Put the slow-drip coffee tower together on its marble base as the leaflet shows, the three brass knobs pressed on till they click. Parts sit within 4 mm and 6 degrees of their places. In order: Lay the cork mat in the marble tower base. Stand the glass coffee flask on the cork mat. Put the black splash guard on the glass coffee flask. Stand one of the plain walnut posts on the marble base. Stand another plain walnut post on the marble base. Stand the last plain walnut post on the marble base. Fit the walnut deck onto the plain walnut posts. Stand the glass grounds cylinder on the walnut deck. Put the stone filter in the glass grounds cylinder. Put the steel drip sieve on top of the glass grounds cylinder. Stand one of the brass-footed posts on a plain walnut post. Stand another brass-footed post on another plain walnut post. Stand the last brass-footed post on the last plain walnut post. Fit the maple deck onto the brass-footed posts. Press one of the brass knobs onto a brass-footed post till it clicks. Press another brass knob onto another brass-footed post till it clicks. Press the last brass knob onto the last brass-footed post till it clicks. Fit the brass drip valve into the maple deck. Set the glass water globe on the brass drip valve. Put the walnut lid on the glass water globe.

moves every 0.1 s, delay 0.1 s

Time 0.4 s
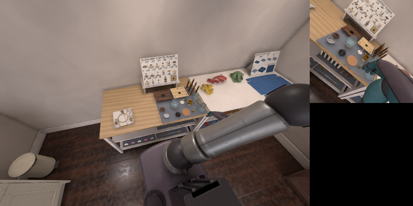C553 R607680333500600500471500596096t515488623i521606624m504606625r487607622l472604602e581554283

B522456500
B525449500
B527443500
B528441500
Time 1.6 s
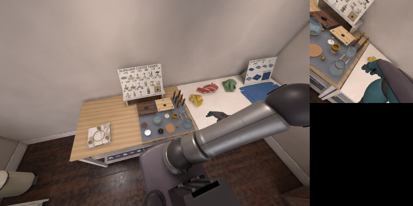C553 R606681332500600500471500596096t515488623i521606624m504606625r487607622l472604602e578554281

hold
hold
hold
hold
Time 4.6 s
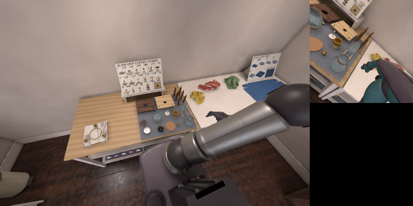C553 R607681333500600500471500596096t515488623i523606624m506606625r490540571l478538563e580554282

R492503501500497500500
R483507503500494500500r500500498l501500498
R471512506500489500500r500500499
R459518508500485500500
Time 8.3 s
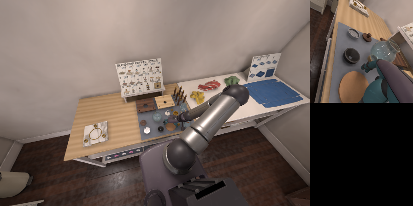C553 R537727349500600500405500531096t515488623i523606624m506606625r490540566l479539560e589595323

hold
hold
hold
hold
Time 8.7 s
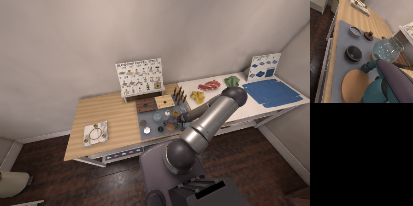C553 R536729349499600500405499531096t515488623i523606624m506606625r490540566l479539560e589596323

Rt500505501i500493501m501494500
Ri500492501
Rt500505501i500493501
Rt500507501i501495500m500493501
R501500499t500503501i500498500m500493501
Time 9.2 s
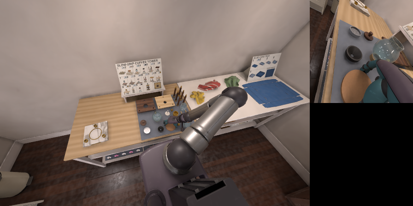C553 R536729349499600500405499531093t515492624i523598625m507604624r490540566l479539560e590596323

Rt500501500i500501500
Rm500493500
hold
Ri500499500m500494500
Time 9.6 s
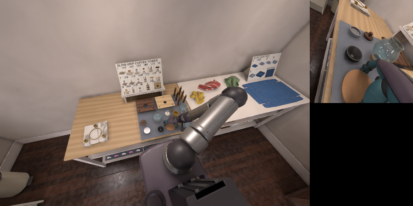C553 R536729349499600500405499531091t515493624i524599625m507599624r490540566l479539560e589596323

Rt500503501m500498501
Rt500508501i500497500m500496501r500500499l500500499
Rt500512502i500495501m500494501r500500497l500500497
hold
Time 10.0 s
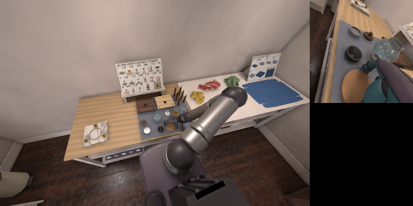C553 R536729349499600500405499531089t515495624i524598625m507598625r490540566l479539559e589596323

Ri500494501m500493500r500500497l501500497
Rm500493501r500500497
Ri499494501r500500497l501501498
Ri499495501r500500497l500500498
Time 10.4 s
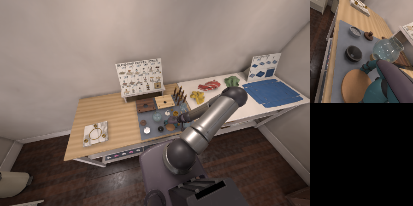C553 R536729349499600500405499531088t515495624i524598625m507598625r490540562l479539556e589596323

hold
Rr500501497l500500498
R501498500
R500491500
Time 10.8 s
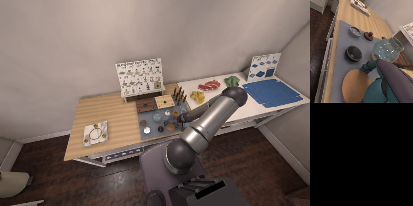C553 R537729349499600500405499531088t515495624i524598625m507598625r490541558l479540553e589596323

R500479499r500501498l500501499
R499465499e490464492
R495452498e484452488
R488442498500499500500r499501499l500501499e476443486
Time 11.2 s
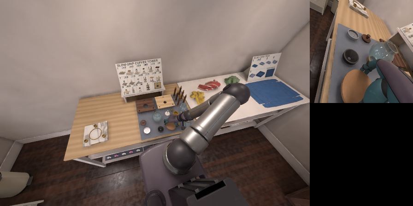C553 R536719349500600500405500531088t515495624i524597625m507598625r490541556l478540552e586586321

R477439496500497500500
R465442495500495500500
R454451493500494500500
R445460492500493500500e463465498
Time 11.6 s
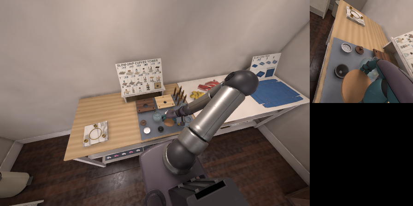C553 R527700349500600500404500527088t515495624i524597625m507597625r490542556l478541551e574567318

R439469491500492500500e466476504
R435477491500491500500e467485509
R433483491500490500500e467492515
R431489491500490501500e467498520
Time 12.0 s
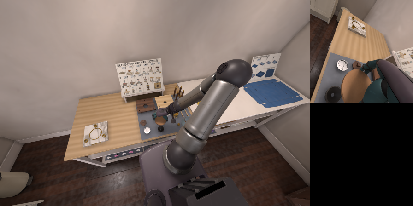C553 R506691347501600500402500517088t515495624i524597625m507597625r490542556l478541551e563560321

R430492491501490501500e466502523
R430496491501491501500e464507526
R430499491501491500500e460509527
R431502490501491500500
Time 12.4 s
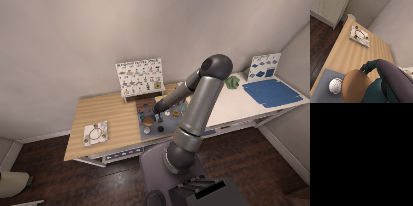C553 R482689345500600501400500506088t515495624i524597625m507597625r490542556l478541551e550562329

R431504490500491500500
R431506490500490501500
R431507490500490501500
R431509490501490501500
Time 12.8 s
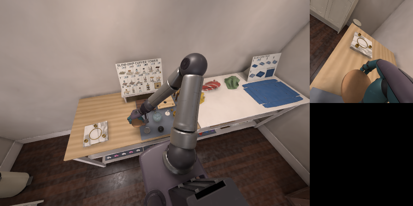C553 R459692343500600500400500495088t515495624i524597625m507597625r490542556l478541551e532565337

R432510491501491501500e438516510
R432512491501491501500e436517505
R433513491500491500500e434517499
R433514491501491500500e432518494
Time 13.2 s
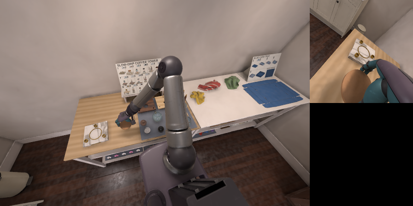C553 R436696341500600501401500484088t515495624i524597625m507597625r490542556l478541551e510570340

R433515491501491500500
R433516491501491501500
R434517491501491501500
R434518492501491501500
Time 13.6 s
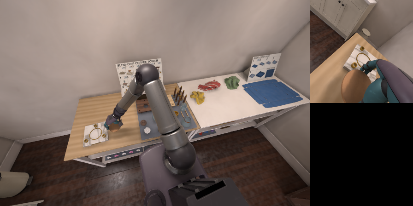C553 R413702339500600501403500474088t515495624i524597625m507597625r490542556l478541551e487577336

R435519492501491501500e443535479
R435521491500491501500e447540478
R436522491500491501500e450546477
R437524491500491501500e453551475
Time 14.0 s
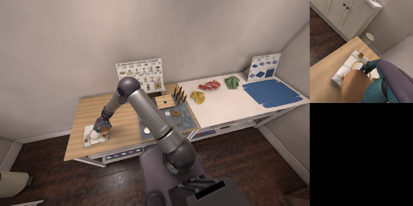C553 R391709337499600501407500464088t515495624i524597625m507597625r490542556l478541551e468589329

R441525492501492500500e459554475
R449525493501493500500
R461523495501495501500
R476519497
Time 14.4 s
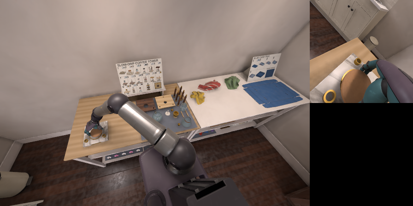C553 R373717336500600501410500456088t515495624i524597625m507597625r490542556l478541551e456607322

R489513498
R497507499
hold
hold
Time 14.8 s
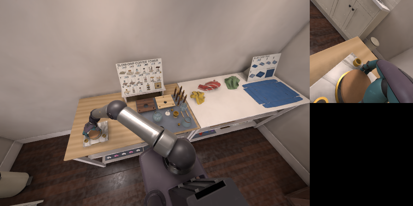C553 R369721335499600502411500455088t515495624i524597625m507597625r490542556l478541551e454613320

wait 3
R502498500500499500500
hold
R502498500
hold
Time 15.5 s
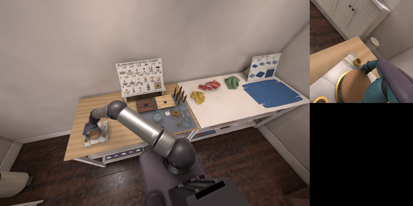C553 R369721336499600502411500454088t515495624i524597625m507597625r490542556l478541551e454613320

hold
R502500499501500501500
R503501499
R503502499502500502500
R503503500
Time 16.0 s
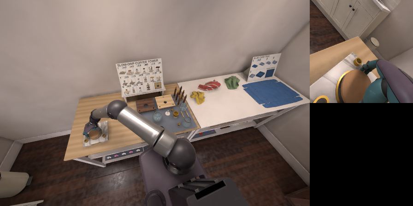C553 R370722336498600503411499454088t515495624i524597625m507597625r490542556l478541551e454612321

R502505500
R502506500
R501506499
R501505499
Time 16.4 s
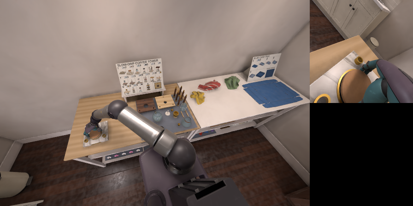C553 R370724336497600504411499454088t515495624i524597625m507597625r490542556l478541551e455614321

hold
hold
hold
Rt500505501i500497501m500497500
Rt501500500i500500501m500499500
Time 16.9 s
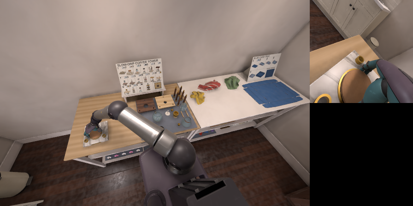C553 R370725336497600504411499454088t515495624i524597625m507597625r490542556l478541551e454614321

Rt500498500i500502500m500502500
Rt500496499i500504499m500505500
Rt500495499i500508498m500509500r500499502l500499501
Ri500508498m500507500r500498506l501497503
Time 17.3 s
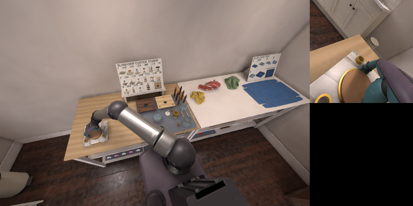C553 R370725336497600504411499454095t515491624i524601625m507601625r490542556l478541551e454615321

Ri500504499r500499505l501498505
hold
Ri500499500r500500502
Rr500500502l500500502
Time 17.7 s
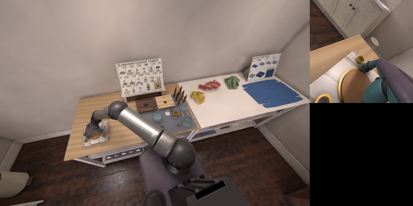C553 R370725336497600504411499454096t515488623i524606624m507607625r490541563l478539557e454615321

Rr500500502
Rr500500502l501500502
Rr500500502l501500502
Rr500500502
R502495499
R502490499
R506485500500501500500
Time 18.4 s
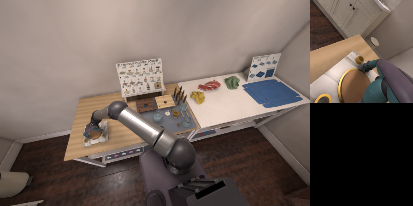C553 R370724336497600504411499454096t515488623i524606624m507607625r490541566l479539559e455613321

R512483501
R525482503500503500500t500512501i500483501m500488500
R540482505500504500500e524463521
R554483507500505500500t500513501m500488500e534460529
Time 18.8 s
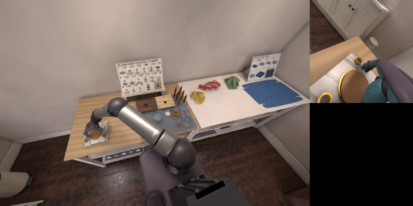C553 R377718337497600504410499457082t515497624i524591625m507597625r490541566l479539559e459604324

R563483508500505500500t500502500i500499500m500499500
R568485508499506500500t500507501i500495501m500496500r500500499l500500499
R570486508499506500500t500503500i500499501m500495500r500500501l500500501
R571487509499507499500t500507500i500495500m500496500r500499500l500501500e556475532
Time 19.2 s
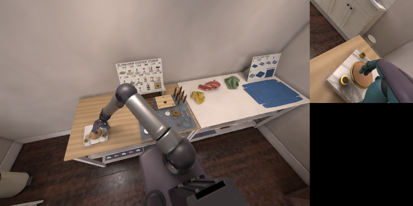C553 R395714338497600504408499462071t515504625i524587626m507592625r490541565l479539559e475591335

R571488509499506499500t501517499i499492499m500492499r500500498l500501498e560478530
R571489509499506499500t500503500i500499500m500497500r501500500l501500500
R571489508499506500500t499494499i500505500m500501500r500500501l500500501
R571489509500507500500
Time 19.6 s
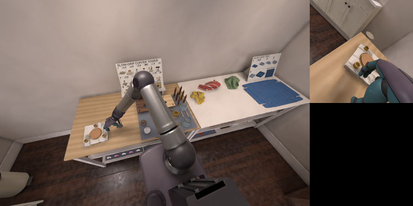C553 R418710341498600503405499469057t516513625i523583625m507586625r490540565l479539559e496584344

R571490509500507500500t500495500
R571491509499506499500
R571491508499506499500e566490504
R571491508499506499500e565489499
